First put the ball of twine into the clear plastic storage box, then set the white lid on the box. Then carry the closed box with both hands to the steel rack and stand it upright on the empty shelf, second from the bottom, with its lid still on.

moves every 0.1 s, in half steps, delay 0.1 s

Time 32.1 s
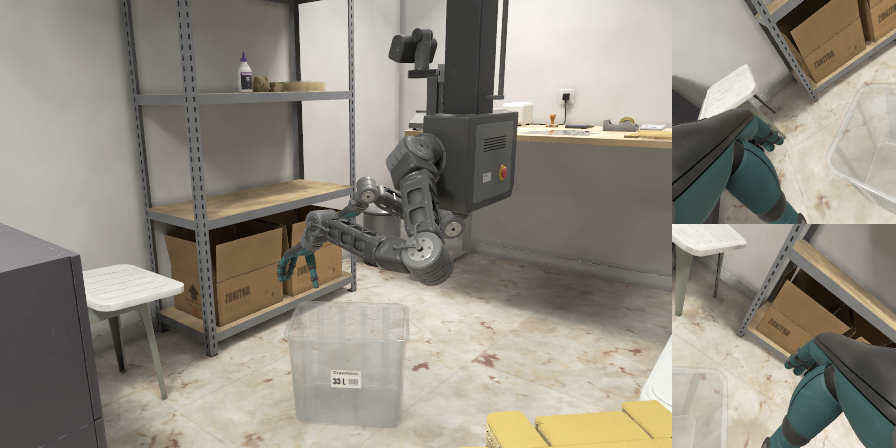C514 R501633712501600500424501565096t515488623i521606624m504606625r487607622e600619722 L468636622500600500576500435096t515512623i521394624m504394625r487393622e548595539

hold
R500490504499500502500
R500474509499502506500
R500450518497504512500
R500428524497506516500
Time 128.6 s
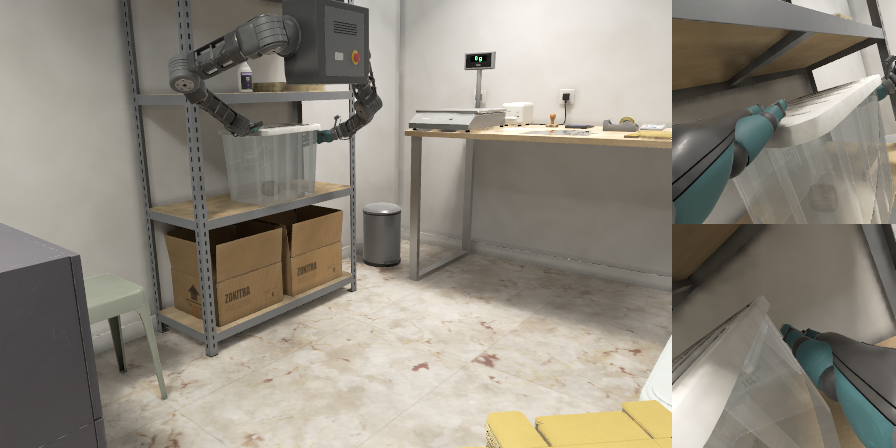C514 R462563917428539443439503579030t556604575i527643597m504654602r482645598e536516845 L411553827523580556519552417030t556396574i527357597m504347601r482353594e372484709

R540464472527496491500 Lr496515515
R538464472528496491500
R538464472528496491500 Lr497516516
R538464472528496493500 Lr497517516
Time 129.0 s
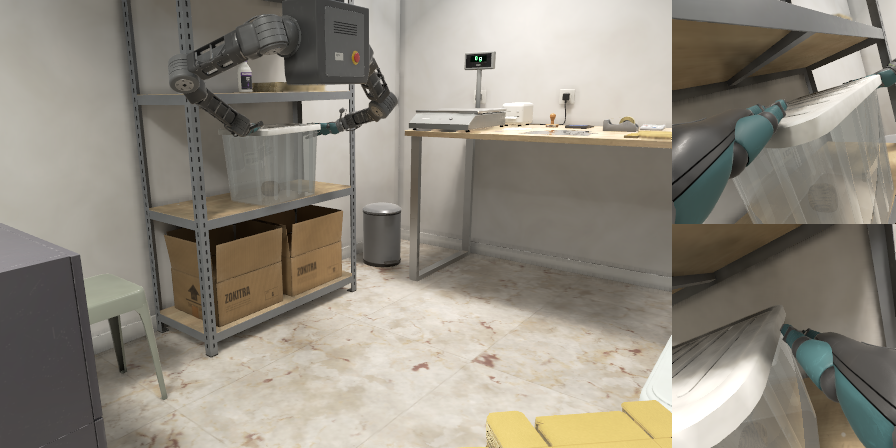C514 R470556912433555451436491577030t556604575i527643597m504654602r482645598e552515837 L411553827523580556519552417030t556396574i527357597m504347601r482353594e372484709

R540464472528496493500 Lr497518517
R540464472528496491500 Lr497518517
R538466472527496491500 Lr497519517
R536466471526496492500 Lr497519517
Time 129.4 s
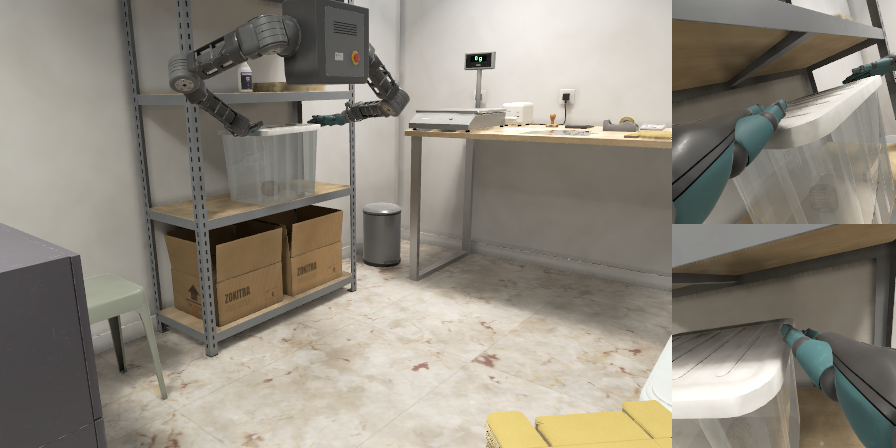C514 R479548907437568463433478571030t556604575i527643597m504654602r482645598e563512828 L411553827522580556519553417030t556396574i527357597m504347601r482354596e372484708

R534468472526496492500e535486459
R519478474526496492500e528490465 Lr497519517
R503488475523496493500
R482498473523496493500
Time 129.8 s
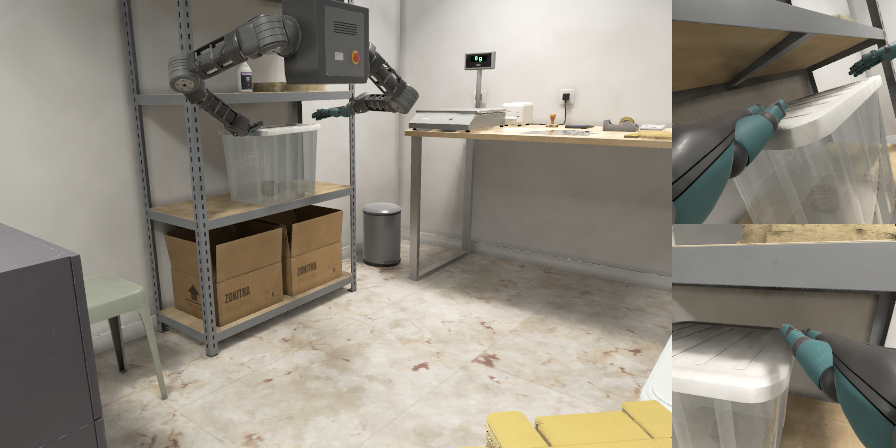C514 R485542902443579478430467563030t556604574i527643597m504654602r482645598e571510818 L411553828522580556519553417030t556396574i527357597m504347601r482354596e372484708

R464506474521498492500
R455512474520498494500 Lr497519517
R454514476520496494500
R463514480518496495500
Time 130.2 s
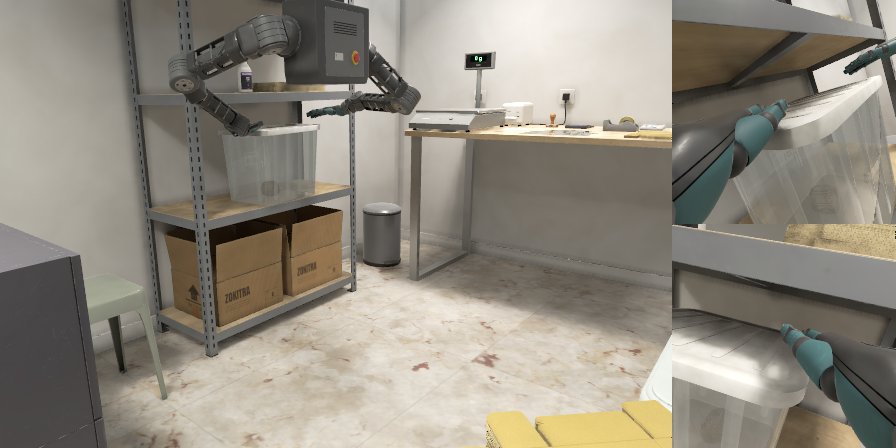C514 R479543897447584489427462557030t556604574i527643597m504654602r482645598e572511816 L411553827522580556519553417030t556396574i527357597m504347601r482355597e372484708

R473512487511498496500
R486514491505500498500
R497516496 L504518495
R501516498
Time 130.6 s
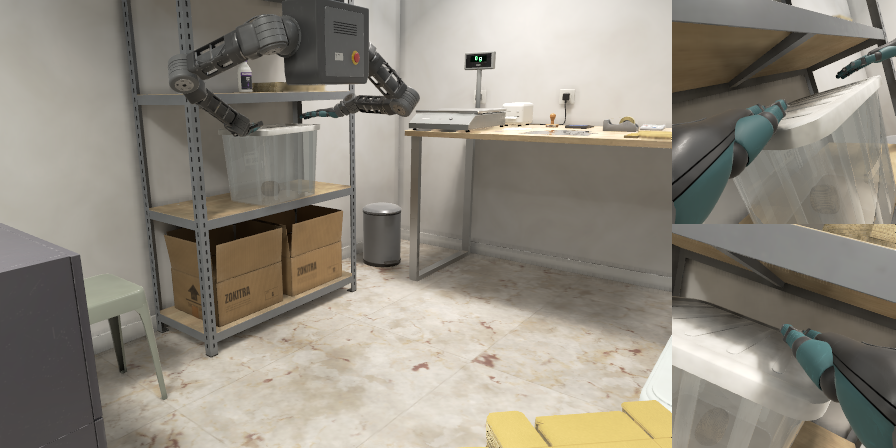C514 R473546895449586496425459552030t556604574i527643597m504654602r482645598e570512815 L411553828522580556519553417030t556396574i527357597m504347601r482355597e372484708

R503516499
R503516499 L505518494
R503518499
R503518499
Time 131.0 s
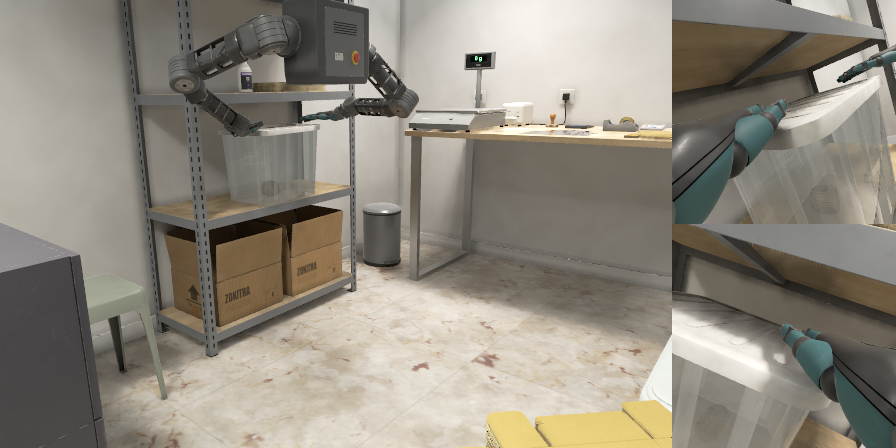C514 R473549895449586496425458552030t556604574i527643597m504654602r482645598e569514814 L411553827522579557519553418030t556396574i527357597m504347601r482355597e372485708

R503518499 L503520495
R503516499 Lr497520516
R503516499r499499500 L505520494
R503516499r498497503
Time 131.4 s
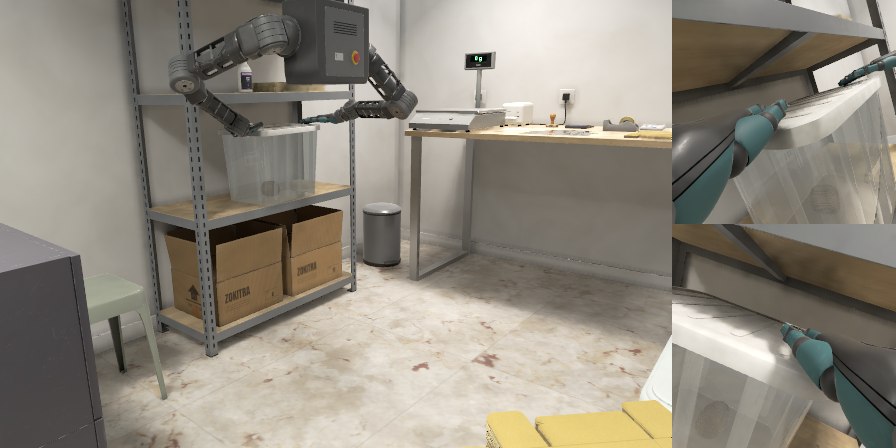C514 R473552895449586496425458552030t556604574i527643597m504654602r484647595e568515814 L411553828522579557519553418030t556396574i527357597m504347601r483355597e372485708

R503518499 Lr496520517
Rr496497504 Lr496521518
hold
Rr495495506
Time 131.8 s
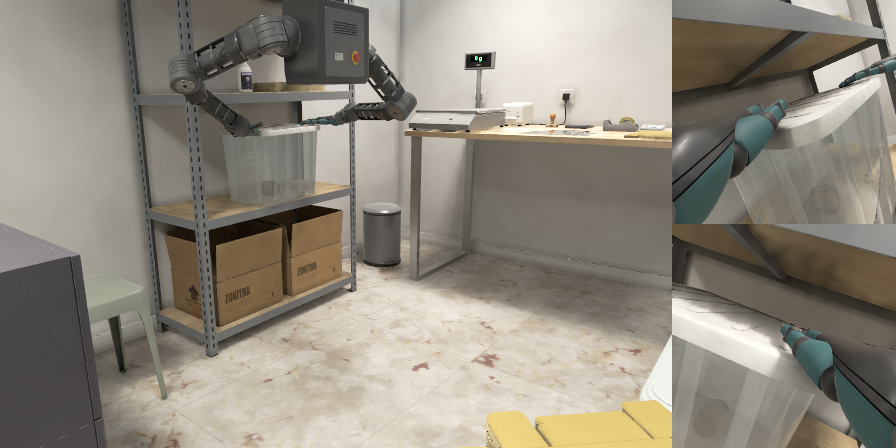C514 R473554896448586497426457551030t556604574i527643597m504654601r485650591e567516813 L411553828522579557519553418030t556396574i527357597m504347601r483354596e372485708

Rr494494508
R502508496r494493509
R502512496r494492509
R504516497r494489512 Lr496522519
R504518497r494489512
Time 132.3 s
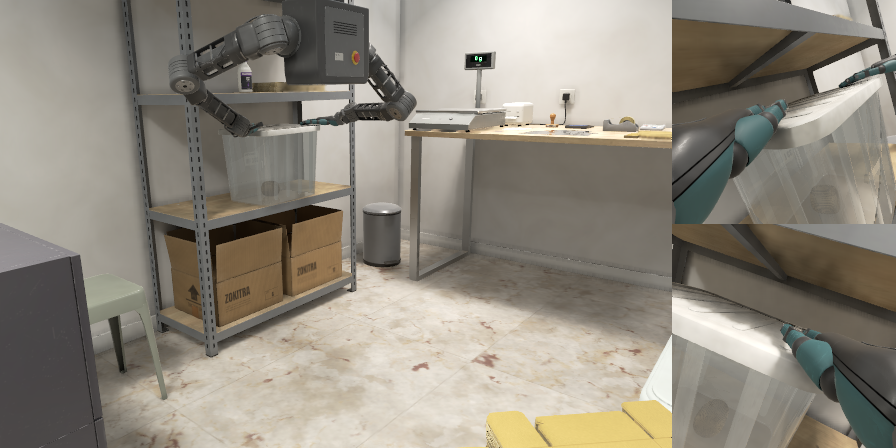C514 R473555895448585498426456551030t556604574i527643597m504654601r484650591e567517813 L411553828522579557519553418030t556396574i527357597m504347601r483354596e372485708

R504520495r494487514 Lr495522519
R504512495r494486515e506490510 L505512494
R504500495m500499501r493485516e511484514 L503504493r495522518
R503480495r493484517e517480515 L503492493
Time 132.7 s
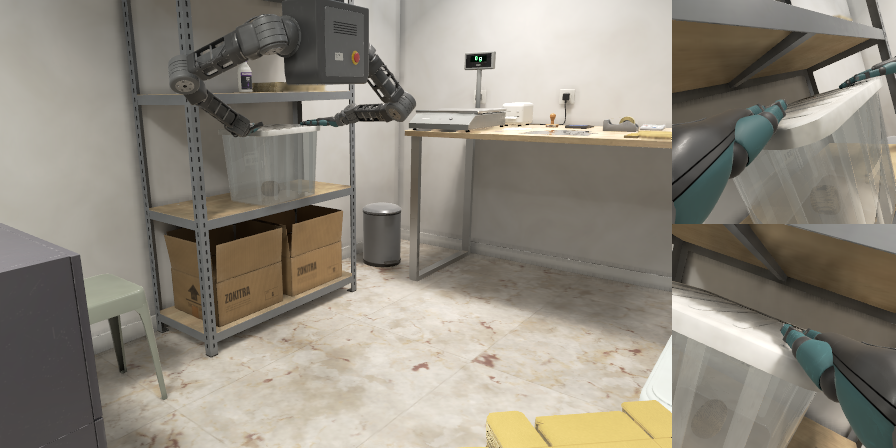C514 R473555896448585499426455550030t556604574i527643597m505654601r483649592e567516813 L411552828522579557519554418030t556396574i527357597m504347601r482356599e372484708

R504464495r494486514e521478517 L503480493r496521516
R513458502490502497500r496489511e521476517 L500476487494498490500r497518513
R523458507486502502500r498492507 L492478479495494487500
R536464517480502506500r503504497 L483486470498490481500
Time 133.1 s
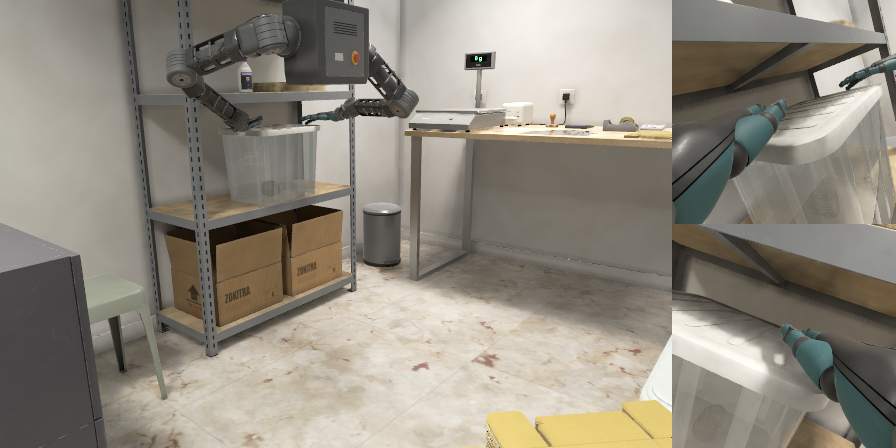C514 R474548896449586496426458552030t556604574i527643597m505653602r477635607e570513815 L411548827524580555520552417030t556396574i527357597m504347601r479368610e370480708

R548474525475502506500r505507493 L475494464500486476500r499504503
R546486529472502507500r505508492 L474502466500484473500r499499500
R535492528474502508500r503507493 L479502474501484474500r503486490
R514502527477502507500r501505495 L482508491502484477500t500500501r504484488
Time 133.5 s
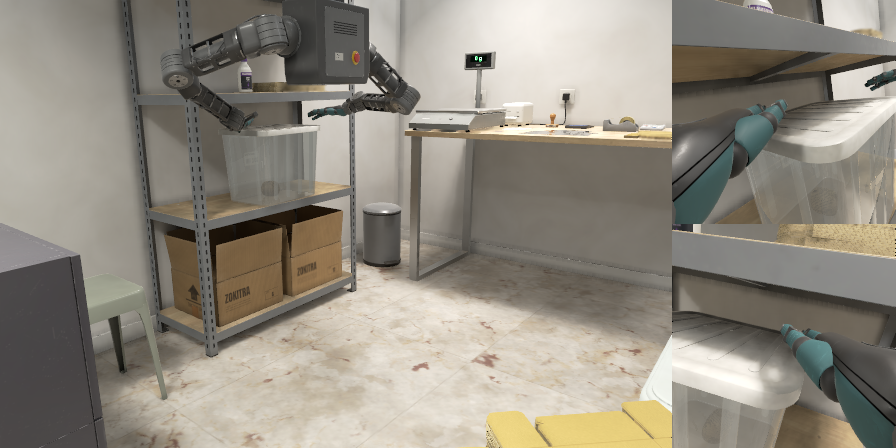C514 R482542900445582482428464560030t556604574i527643597m505653602r481640602e571510818 L407546820531576558536547419030t556396574i527357597m504347601r478375615e369481698

R495514524477504507500 L486516507502484477500r504486488
R481522522477504507500 L490520517503484475500r502493493
R473526520478504505500 L492520521503484475500r500496495
R471528519480502506500 L493520523502484477500r500497496
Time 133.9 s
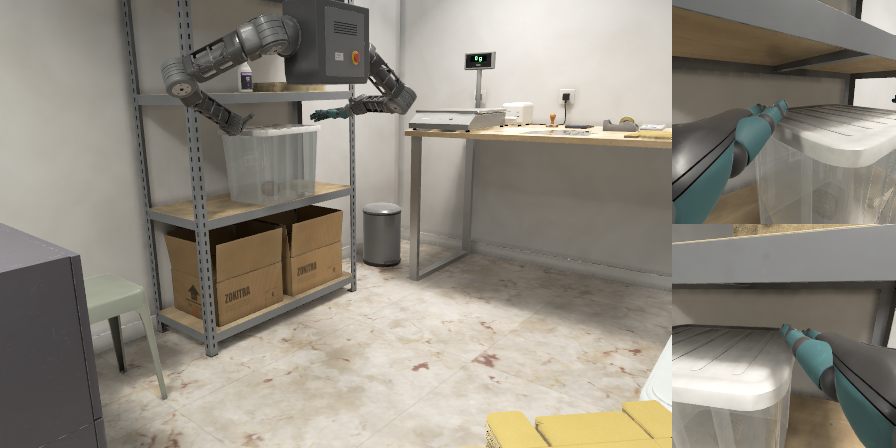C514 R482544905440574470431472567030t556604574i527643597m505653602r482645598e567511825 L404548820537568563553540426030t556396575i527357597m504347601r483358601e372489694

R471528519480502506500 L493522523502484477500
R471528519480504506500 L493522523504484478500
R471528519480504506500e469504532 L493520523504484478500
R473528518479502508500 L493520523502484477500
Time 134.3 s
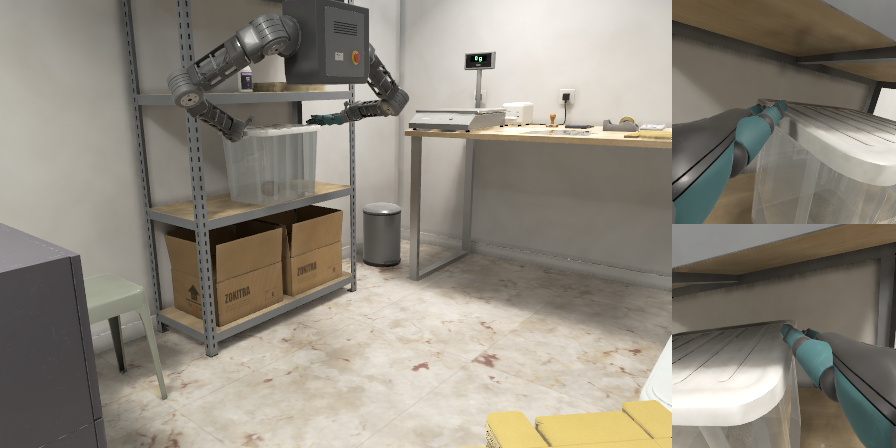C514 R476549909437566459434481572030t556604574i527643597m505653602r482645597e560513832 L402552826541559569568531434030t556396575i527357597m504347601r482356598e376497696

R473528520479502508500 L493522523502484477500
R471528519480504506500 L493522523502484477500
R469528518480504506500 L495522524503484475500
R471528519480504506500 L495522524503482475500
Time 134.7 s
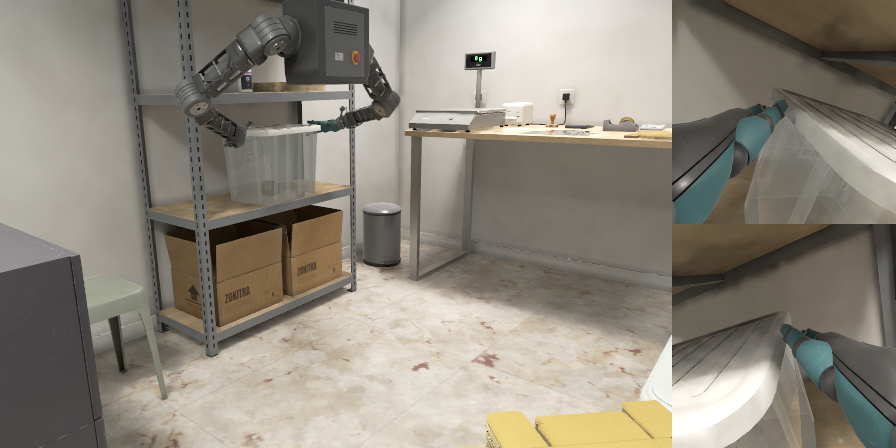C514 R469555912433555451436490576030t556604574i527643597m505653602r482645597e552514838 L401557831542550575580519443030t556396575i527357597m504347601r482355597e381505699

R471528519480502506500 L496522522502484477500
R471530519478502505500 L493520523504484478500
R472528517478504505500 L493520523504484478500
R473526516481504507500 L496520522501484479500
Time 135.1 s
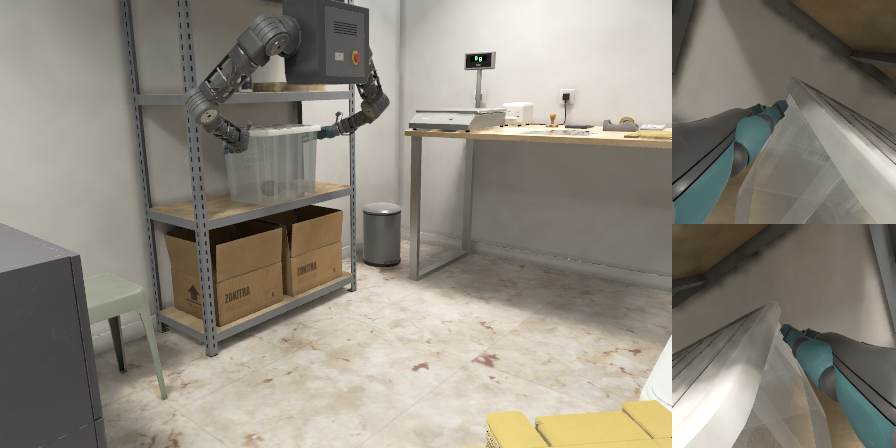C514 R463561916430544444437500578030t556604574i527643597m505653602r482645597e540515844 L399561836541540582588505454030t556396575i527357597m504347601r482355597e387511703

R473524509484502506500 L500518524501486480500
R470516492488500503500 L509510531502492487500
R469508476 L521506535501496494500
R476504471 L524502529
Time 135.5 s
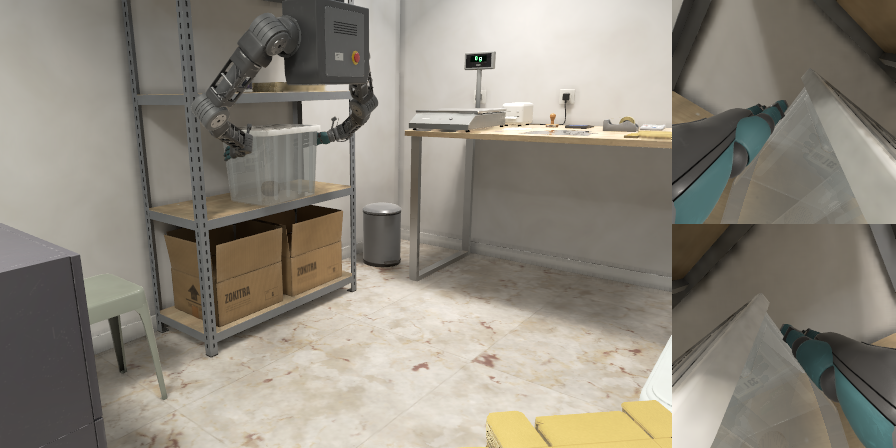C514 R456565917427533440438507578030t556604574i527643597m505653602r482645597e529515848 L399564842538533586592493462030t556396575i527357597m504347601r482355597e393515708

R483502476500502500500 L518502522e509498527
R486498482 L513500519
R487498485 L511498519
R489500486 L513500515
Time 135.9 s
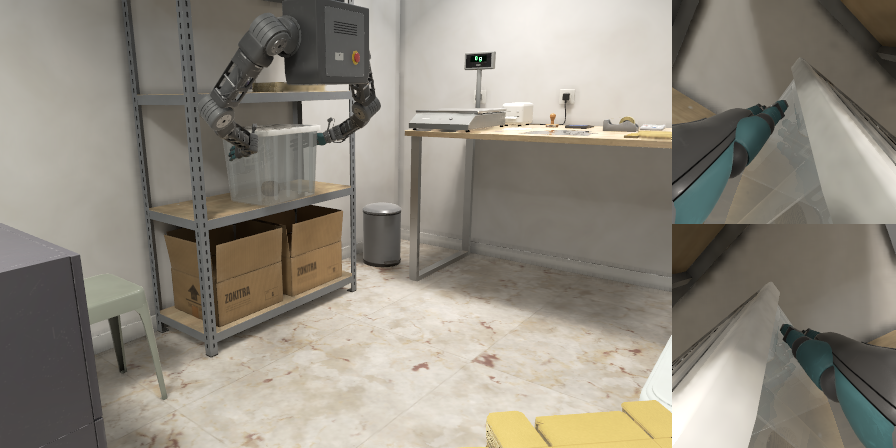C514 R452565912427533440439508579030t556604574i527643597m505653602r482645597e532518844 L404564848538533586592492463030t556396575i527357597m504347601r482355597e395516714

R487502485 L511500510
R489504486 L509500509
hold
hold
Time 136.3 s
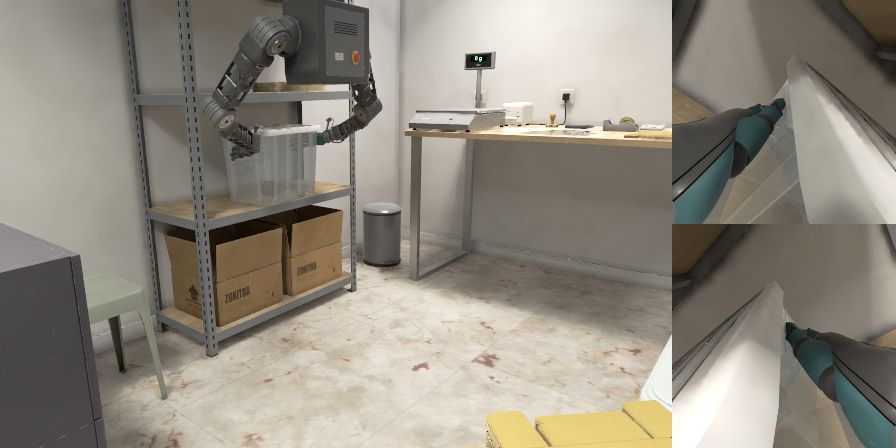C514 R451565911426532441440508580027t554606571i526644596m505653602r482645597e534520842 L405564850537533587593492464028t555394572i527356596m504347601r482355597e397516716

Rt503497504
R495502493
R492496489 L510494507t501503504i500501501
R491488487t504496505i501499502 L511486510
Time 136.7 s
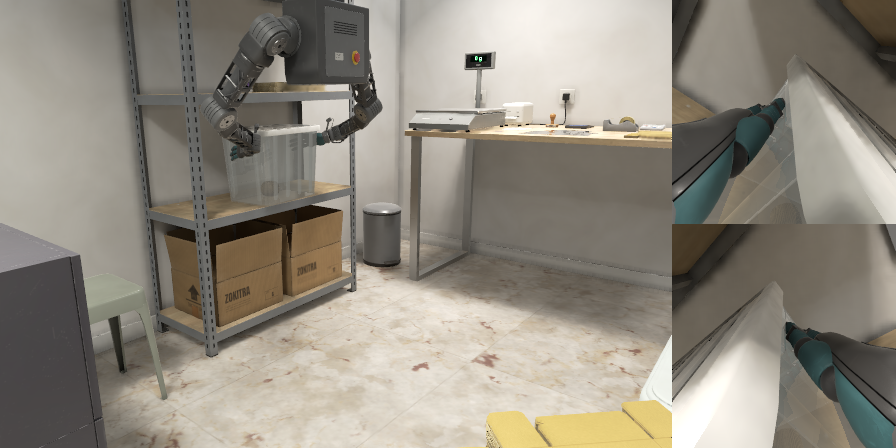C514 R451565911425532442441508580027t554606571i526644596m505653602r482645597e534520842 L405564850536532587593492464028t555394572i527356596m504347601r482355597e397516716

R490476489t504496505i501498502e519492502 L511474510
R491466491t505495505 L511466510t504504505i500501502
R489460495t511493505i502499501 L507458512t508506505
R486456498t513492505i502497503 L504454515t511507505i502502503
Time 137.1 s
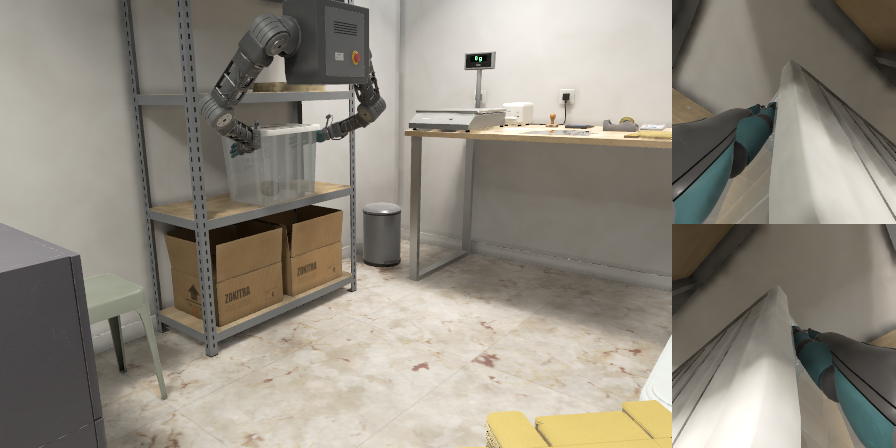C514 R450560909425532441441510580026t546608573i525645595m505653602r482645597e537519841 L405560850536532588593490465026t545392573i525355596m504347601r482355597e395515716

R478466509t514492505i503497504 L492462530500508504500
R468480520507496499500t516491505 L483478541499510506500t516508504
R462490524507498499500t518491505 L475486548499512506500t517508504i503502502
R461494521t519490504i504497503 L476490546t518508504
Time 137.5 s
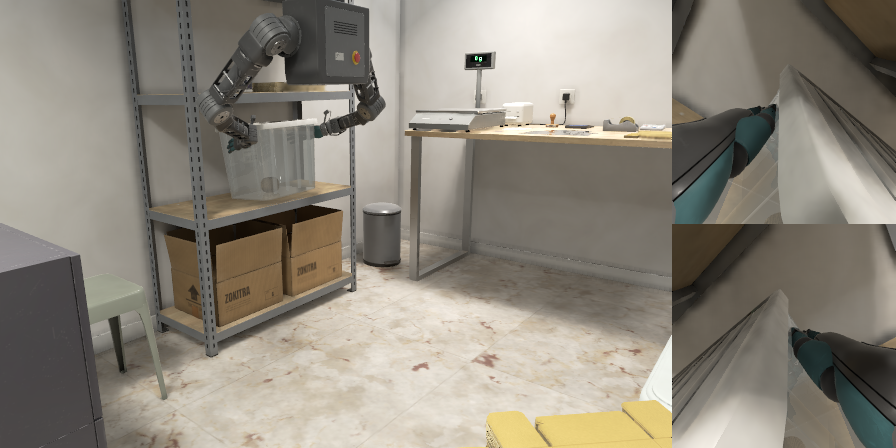C514 R447556913425532443442510581027t546606574i526644596m505653602r482645597e537518843 L400556854537532587593490464027t545394574i526356597m504347601r482355597e393512718

R467502513506496501500t519490504i503498502 L485498540498510504500t519509504
R475508506t519490503i501498502 L499504530t519510504i501501501
R483516498t519490503i499497503 L508510521t518510505
R487518496i498497503 L513512515t519510504
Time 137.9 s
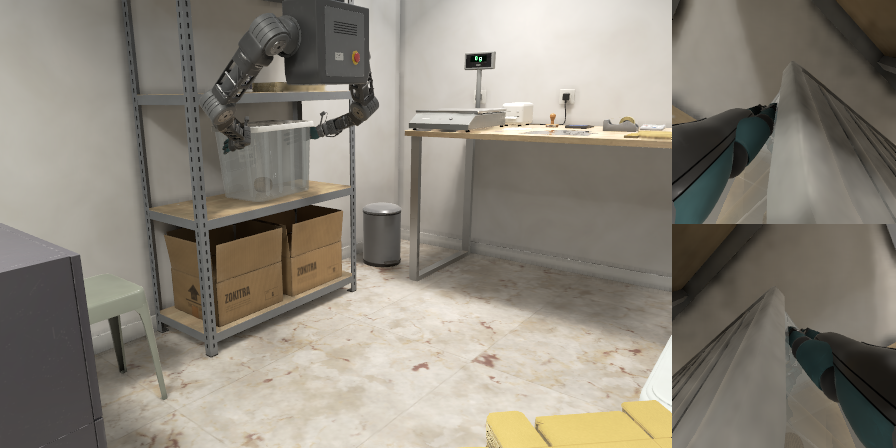C514 R443558917423531444444510582028t550605574i530644596m505653602r482645597e530517846 L395558858538531587592490463027t547394574i528356596m504347601r482355597e395511723

R487518494t519490503 L515514516t520510503
R487516494i498498503 L516512517t521511503i499501502
R487514494t519490502i498497503 L515512516499510506500t522511503
R488512492i498498502 L515510514i499501501
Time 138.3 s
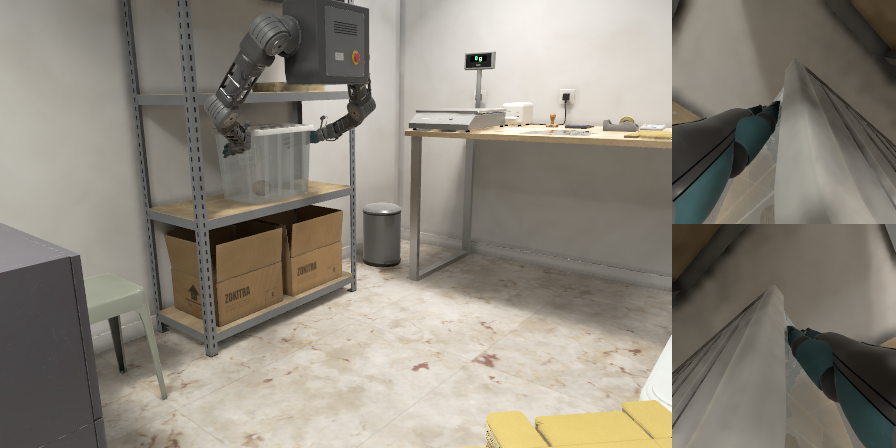C514 R443563917423531444444509583028t551605574i528643597m505653602r482645597e527518846 L395562859538531587592490463028t553395573i528356597m504347601r482355597e399514724

R487508489t519489503 L518506513t517511504i499504504
Rt519488503i499498502 L518500513497508505500t516511504i499505505
R489500490t512491505i499499501 Lt515512505i499500499
Rt510492505 Lt513511505
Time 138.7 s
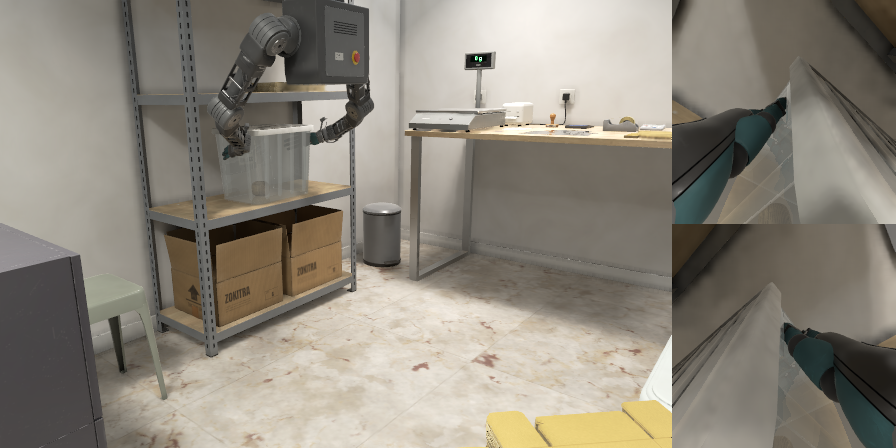C514 R443565918423531445445509583030t557603572i527642598m505653602r482645597e525518847 L394564859538531587593491463029t560397572i527359600m504347601r482355597e401516724

Rt508493506i499500501 Lt511510506i499498496
R489498490t506494507 L519494511t512512506i499498496
R496502498t505494507 L514498502i500498496
R508508506t502496507i501500500 L506504492t511511507i500498495
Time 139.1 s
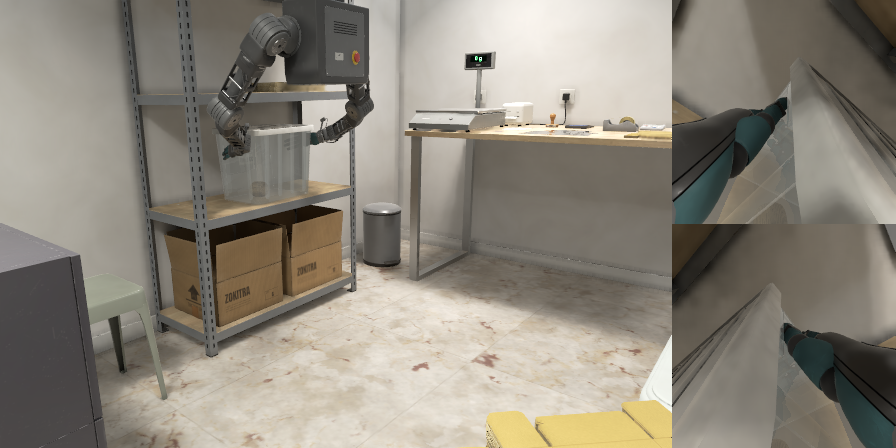C514 R443564918423531444444509582030t556603573i525642598m505653602r482645597e525518847 L394564858538531587592490463030t560397573i526359600m504347601r482355597e401516724

R520514514t501496506i501501499 L498508481i500500499
R527518517t498498505i501501498 L493512472t507507504i501499498
R535514515t497502500 L499516466t502504503
R539510503t498504496 L505512462t491494498
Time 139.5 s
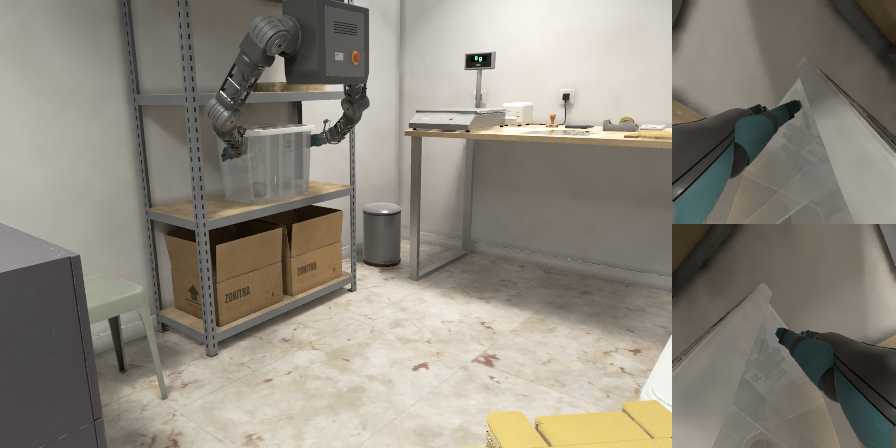C514 R448567921424532443442508581034t558599580i526643598m505653602r482645597e520514851 L393566853540532586591491460040t570407579i526357597m504347601r482355597e400517719

R543508485t498504495 L522508459t487491497
R548506470t499503496 L537506456t488490495
R561506456 L555508449e490506455
R572506446e593518445 L568506442
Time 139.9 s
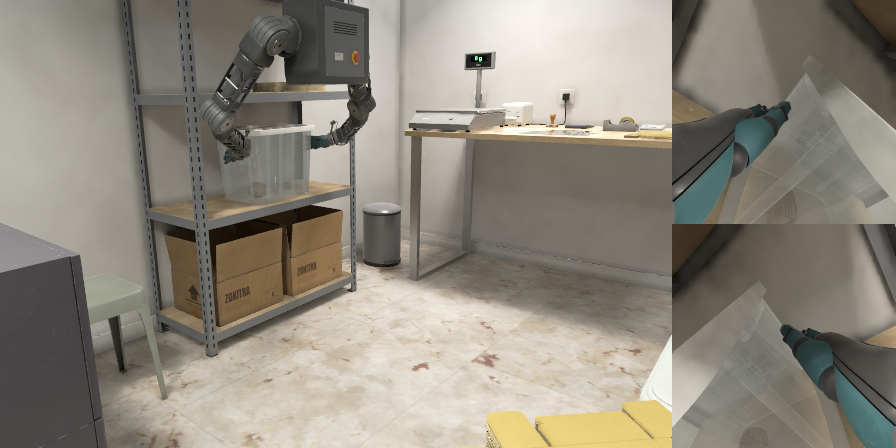C514 R458569917425533443442507581029t556604575i526643597m505653602r482645597e527516848 L399568844540533585591492460031t557398576i527357597m504347601r482355597e398519711

R579506438e593512440 L575506436t499499499
R581506437t501500500 L579506432
R579508436 L578504433
R579508436 L577506433
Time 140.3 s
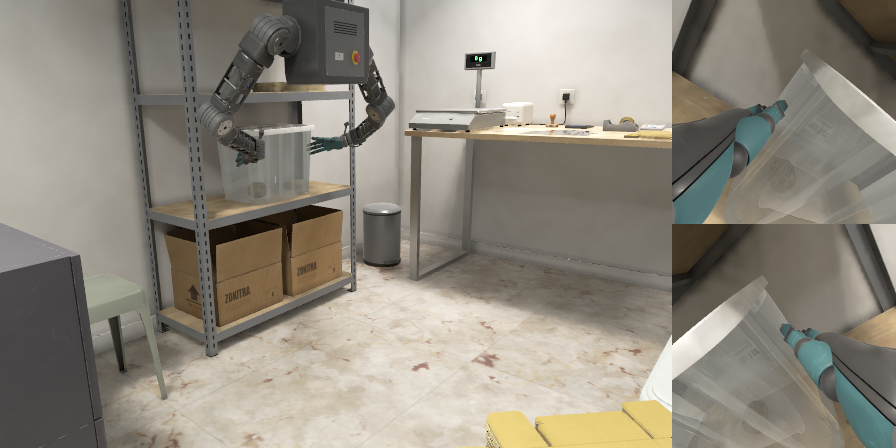C514 R475570904425534443442507581029t557604574i527643597m505653602r482645597e547519835 L416570830540533585591492460030t556396575i527357597m504347601r482355597e398521700

R579508436 L576506434
R579506438t498501500e556488443 L576506434
R574506442 L571506439
R566506450 L563504448e516508466
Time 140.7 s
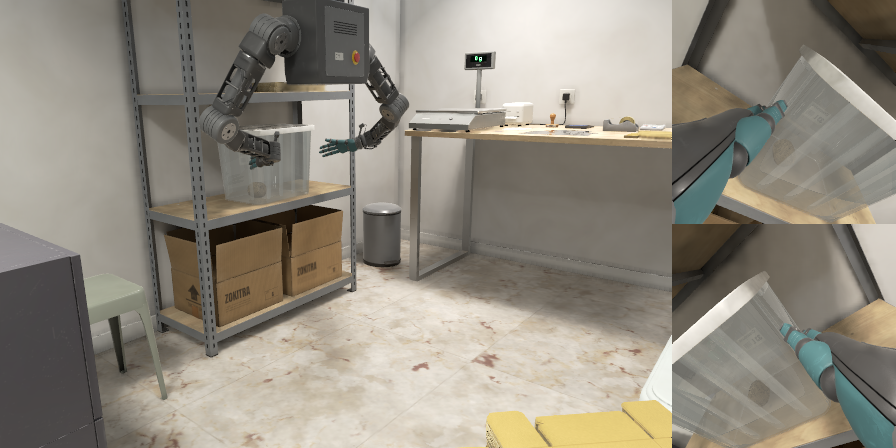C514 R492572890425533443442507581029t557604574i527643597m505653602r482645597e560518822 L432571816540533585591492460030t556396575i527357597m504347601r482355597e402525688

R547504463t501500500 L546502460
R530504474 L530502474
R514502489 L515502487
Rt499500500
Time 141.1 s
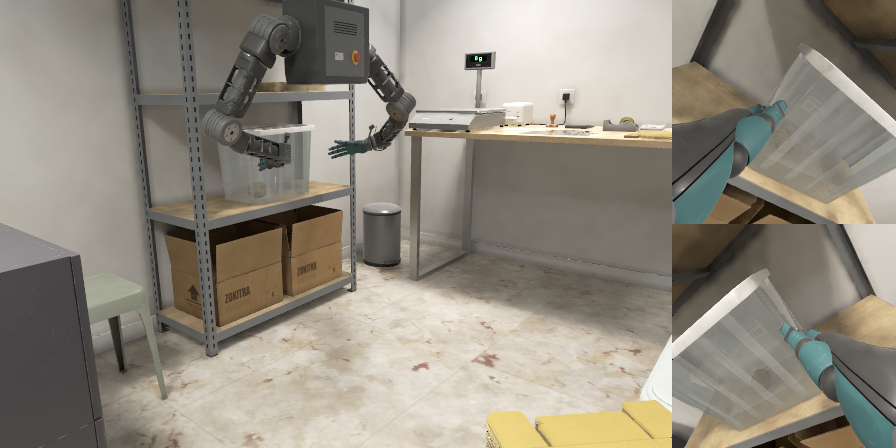C514 R502573883425533443442507581030t557603574i526643597m505653602r482645597e566517814 L441572808540533585591492460030t556396575i527357597m504347601r482355597e406527682

hold
L499500502
hold
Rt498501500
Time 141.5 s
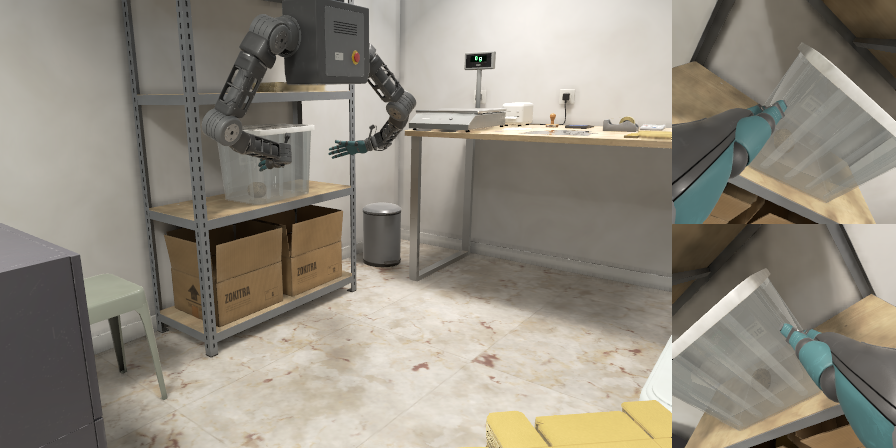C514 R502573883425533443442507581030t557603574i527643597m505653602r482645597e566516814 L442572808540533585591492460030t556396575i527357597m504347601r482355597e406527682

R500500500t500501500
R500500500501500498500t501500500
Rt500500501
Rt501500500
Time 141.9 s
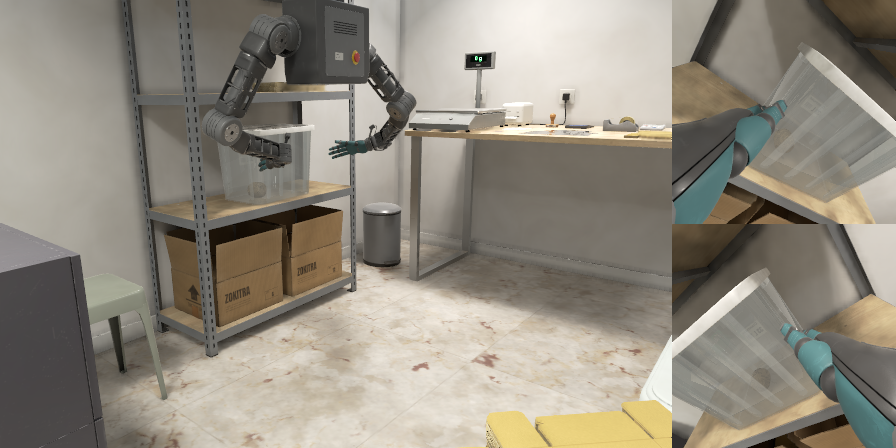C514 R502573883425534443442507581029t557604574i527643597m505653602r482645597e566516814 L442572808540533585591492460030t556396575i527357597m504347601r482355597e406527682

hold
Rt499500500
Rt497501500
hold
Rt496501500
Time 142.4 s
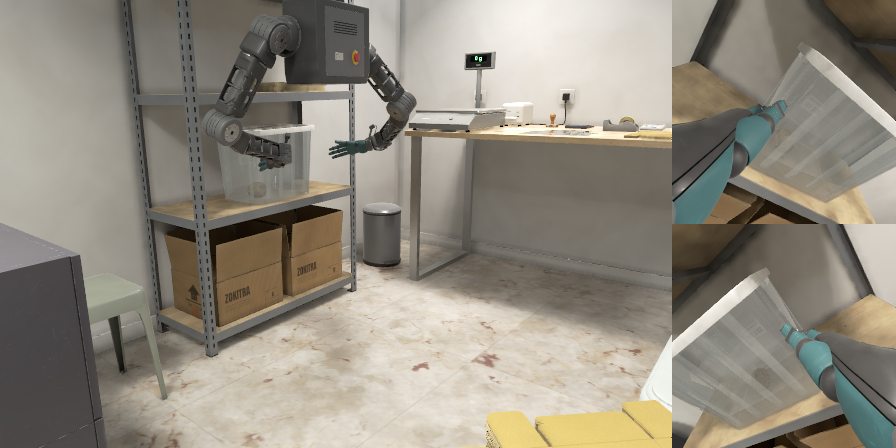C514 R502573883425534443442507581029t555604574i527643597m505653602r482645597e567516814 L442572808540533585591492460030t556396575i527357597m504347601r482355597e406527682

Rt501500500
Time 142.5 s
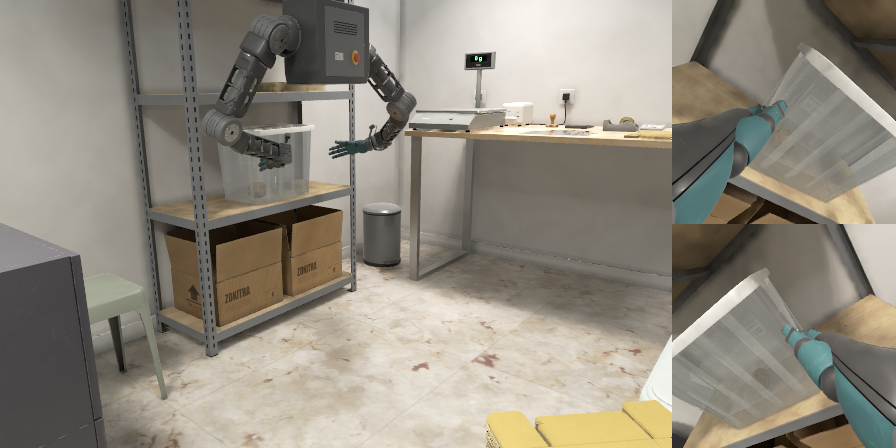C514 R502573883425534443442507581029t554605574i527643597m505653602r482645597e567516814 L442572808540533585591492460030t556396575i527357597m504347601r482355597e406527682

done
